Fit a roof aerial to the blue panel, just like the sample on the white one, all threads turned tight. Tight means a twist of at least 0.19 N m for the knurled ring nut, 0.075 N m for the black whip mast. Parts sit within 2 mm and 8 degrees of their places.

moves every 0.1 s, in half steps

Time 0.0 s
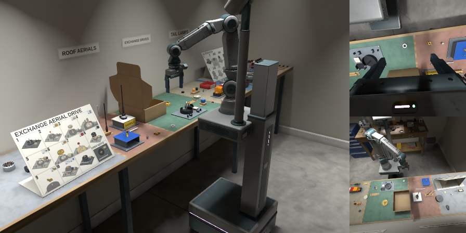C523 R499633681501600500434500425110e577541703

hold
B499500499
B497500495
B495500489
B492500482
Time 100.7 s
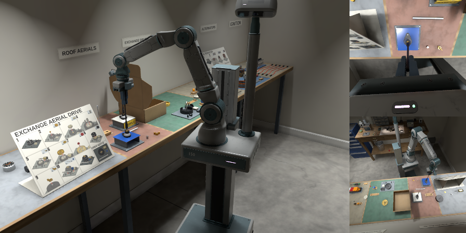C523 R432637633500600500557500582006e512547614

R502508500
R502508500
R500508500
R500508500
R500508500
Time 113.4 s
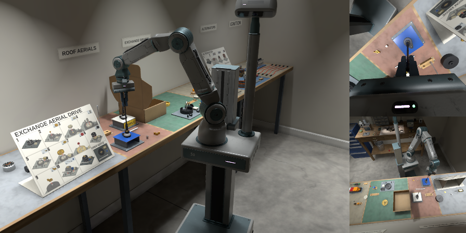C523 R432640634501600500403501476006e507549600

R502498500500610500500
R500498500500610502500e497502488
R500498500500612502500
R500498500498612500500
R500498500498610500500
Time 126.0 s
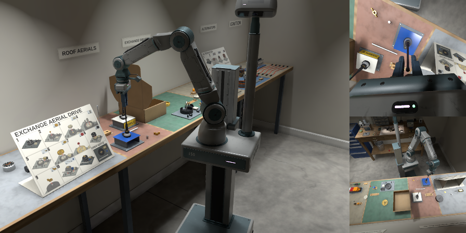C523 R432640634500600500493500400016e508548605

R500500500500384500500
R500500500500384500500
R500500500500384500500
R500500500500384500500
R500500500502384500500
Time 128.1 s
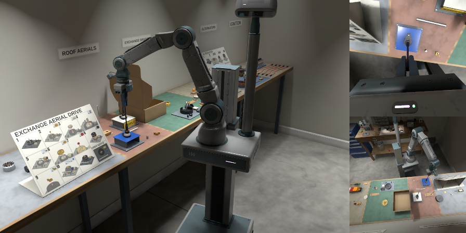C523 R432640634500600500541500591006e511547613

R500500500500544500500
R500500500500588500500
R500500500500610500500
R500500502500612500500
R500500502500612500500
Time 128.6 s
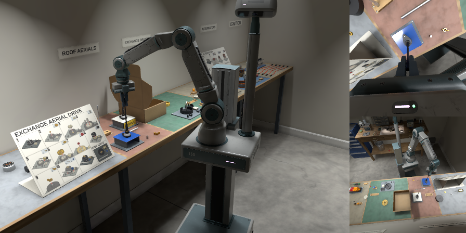C523 R432640634500600500594500535006e510547611

R500500502500612500500
R502500501500612500500e501500496
R502500501500612500500
R502498501500610500500
R502498501500610500500
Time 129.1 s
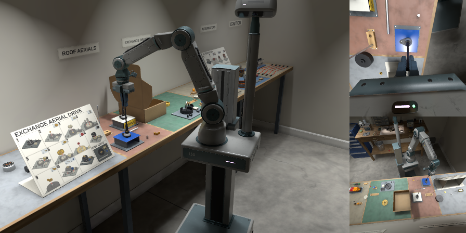C523 R432640634500600500580500441006e510548609

R502498501500612502500
R502498501500612502500
R502498501498612500500
R502498500498612500500
R502498500498612500500
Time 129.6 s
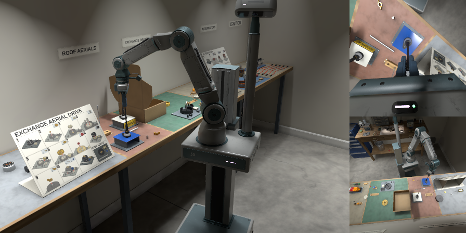C523 R432640634500600500494500400006e508548605

R502498500500610500500
R502498500500610500500
R502498500500612500500
R502498500500612502500
R502498500500612502500
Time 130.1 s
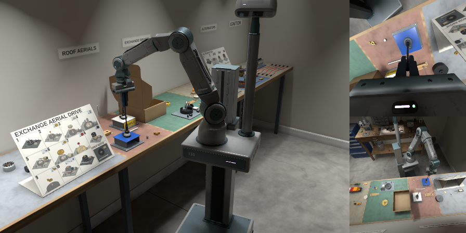C523 R432640634500600500413500451006e507549601

R502498500498610500500
R502498500498610500500
R502498500498612500500
R502498500500612500500
R502498500500612500500
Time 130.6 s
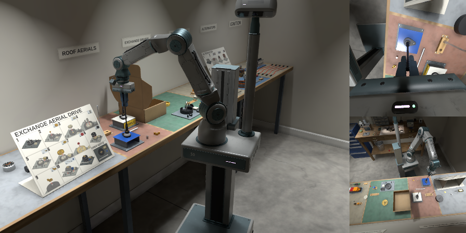C523 R432640634500600500411500546006e505550596

R500498500500610500500
R500498500500610500500
R500498500500612500500
R502498500500612500500
R502498500500610500500e492508475
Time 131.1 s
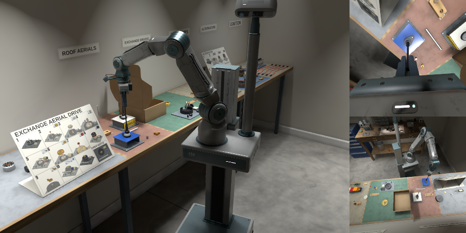C523 R432640634500600500480500598006e502552590

R500498500500610500500
R500498500500604500500e483518463
R500498500500568500500
hold
R500498500500504500500
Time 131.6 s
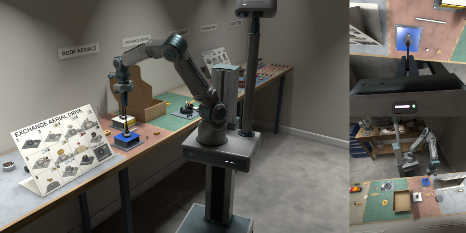C523 R432640634500600499547500588006e499555583

hold
hold
R502498500500500500524
hold
hold
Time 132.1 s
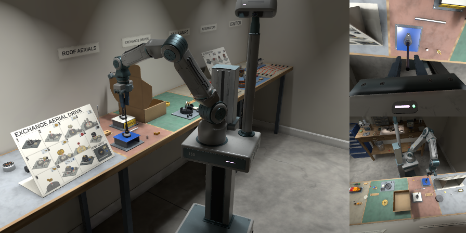C523 R432640634500600500548500588030e499555583

hold
R498500500500496502510
R498500500505480511500
R498500500509460521500
R498498500510438533500
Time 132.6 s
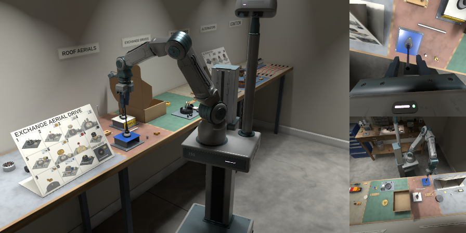C523 R432640634490599503530500596040e504552585

R496498501508424541500
R496502501502422545500
R498506500497426542500
R497512497494430536500
R497514497490432535500
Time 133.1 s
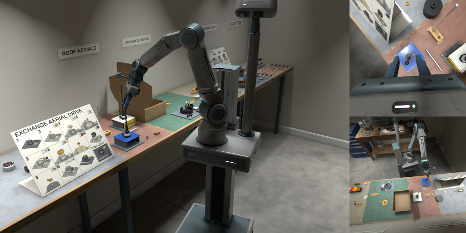C523 R431642633459590484464501593040e519544600

R499518496485430534500
R499524496479424534500
R499532494471418534500
R499546494466414529500
R503558495466412522500
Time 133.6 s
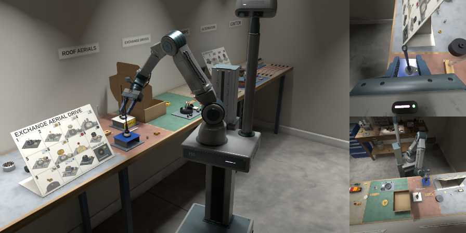C523 R431649632461570441417500555040e498554613

R507570494478408511500
R509578496491410504500
R506582499498438500500
R504580499500472500500
R502560500
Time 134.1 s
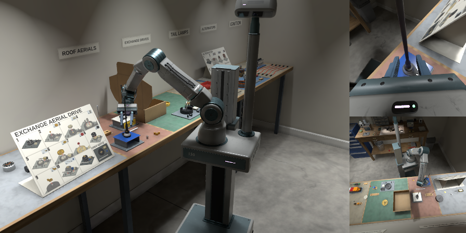C523 R432670631502561421400499497040e475576625

R502538500
R500518500
hold
R500500500
hold
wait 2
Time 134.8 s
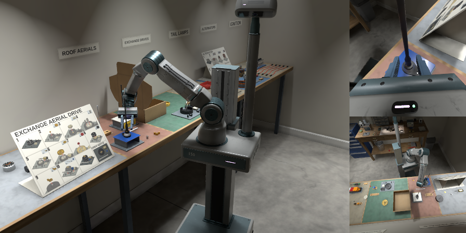C523 R432673631501562421400499498040e473579626

R500500500500500500484
R498500500
hold
hold
R500500500500500500484
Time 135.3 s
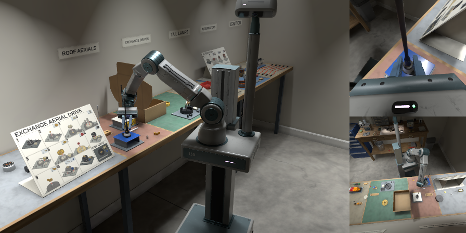C523 R432673631501562421400499498014e473579626

hold
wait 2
R500500500500502500495
R498500500500514500500
R496500499500528500500
R496500501500536502500
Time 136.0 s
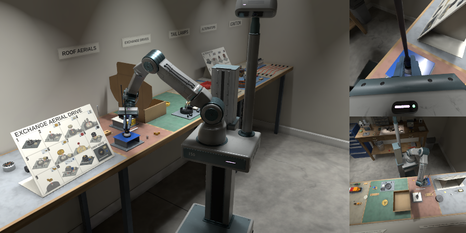C523 R432673631494562421400500507013e474577626

R496500501500538502500
R496498501500538502500
R496498501500538502500
R496498501500536502500
R496498501499536502500
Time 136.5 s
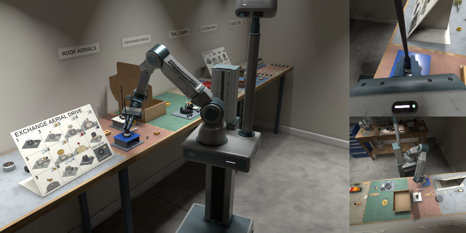C523 R431673632469562428408500540013e479571624

R494498501499538502500
R495498503499538502500
R495498503500538502500
R495498503500538502500
R494498501500538502500
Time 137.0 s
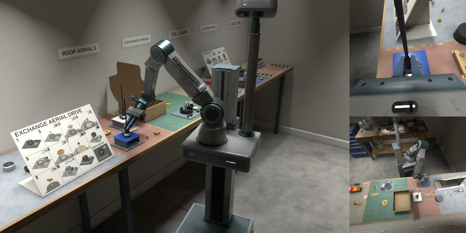C523 R431674632447562442426500567013e485565621

R494498501499538502500
R495498503499538502500
R495498503500536502500
R497498503500522502500
hold
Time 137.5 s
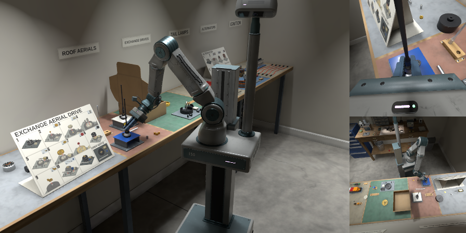C523 R430674632433562460449500586013e489560617

R499498502500502502500
hold
hold
R497498503500508502500
R497498503500516502500
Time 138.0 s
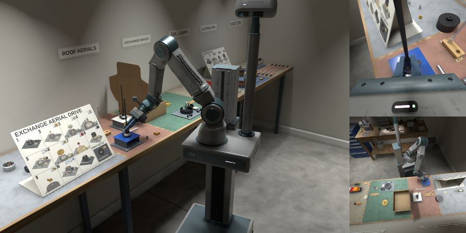C523 R430674632432562461451500587013e490560617

R497498503500520502500
R497498503500518502500
R497498503500512502500
hold
hold
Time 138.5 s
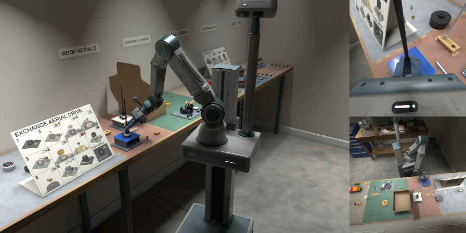C523 R430674633428562470462500592013e491559615

R497498503500508502500
R497498503500516502500
R495498503500520502500
R497498503500520502500
R497498503
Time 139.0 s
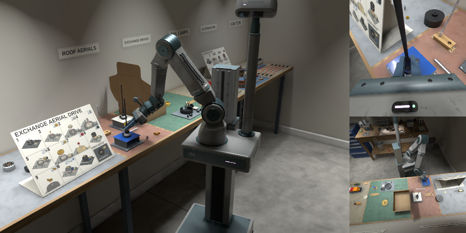C523 R430674633424562479473500596013e492557612

hold
hold
R497498503502508501500
R497498503502516501500
R497498503500520502500
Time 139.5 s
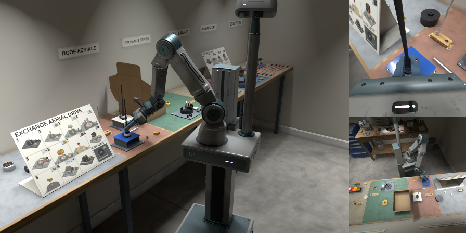C523 R430674633423562484480500598013e493557611

R497498503500520502500
hold
R499498502
hold
hold
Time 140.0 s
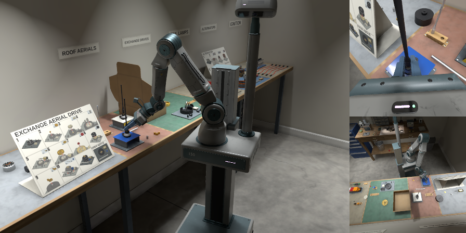C523 R430674633422562491489500599013e493556608

R499498502500508502500
R499498502500516502500
R497498503500520502500
R499498502500520500500
R499498502
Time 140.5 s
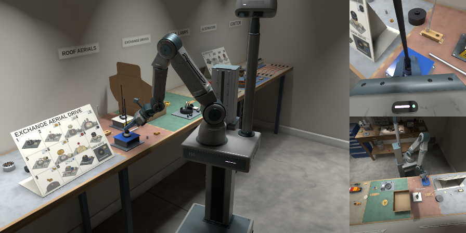C523 R430674634422562502502500600013e494556605

hold
R499498502502502501500
hold
hold
R499498502500508502500
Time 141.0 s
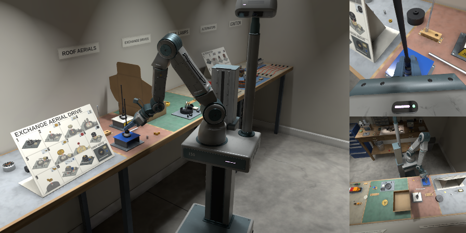C523 R430674634422562503503500600013e494556604

R499498502500516502500
R499498502502520501500
R499498502500518500500
R500498502500512500500
hold
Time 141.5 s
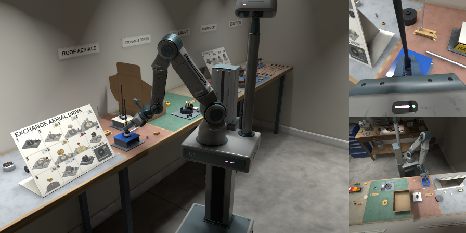C523 R429674634423562513517500599013e494556600

hold
R500498500500500502527
hold
hold
hold
hold
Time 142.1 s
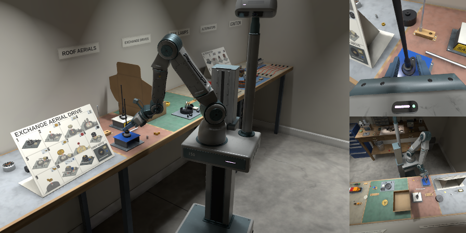C523 R429673634422561513517500599040e494556600

R500500500
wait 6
R512496497501496494500
R525488494499492486500
R539474491497486480500
R548464487496482476500
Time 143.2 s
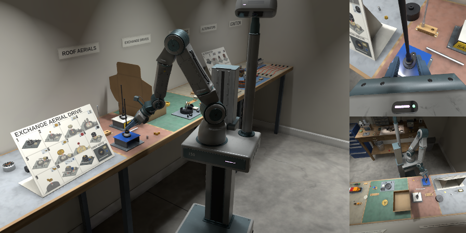C523 R434671633427568509511499599040e502551602

R551458488498482476500
R551456488498482476500
R541460492499484480500
R530468497500488484500
R516484496
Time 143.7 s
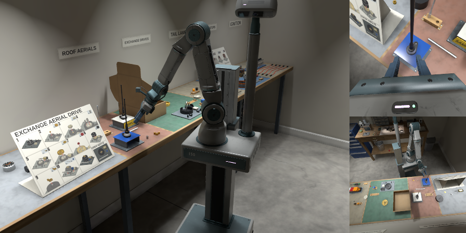C523 R445660630441581498496500600040e526542608

R503494497
hold
R500500500
hold
hold
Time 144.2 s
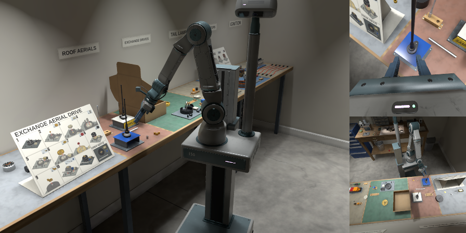C523 R446660630441581498496500600040e528542608

hold
hold
hold
hold
hold
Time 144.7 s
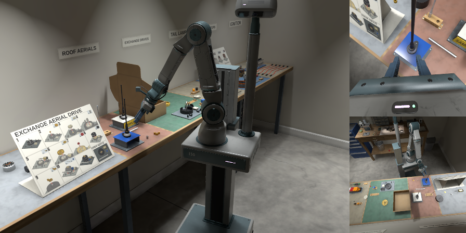C523 R446660630441581498496500600040e528542608

done
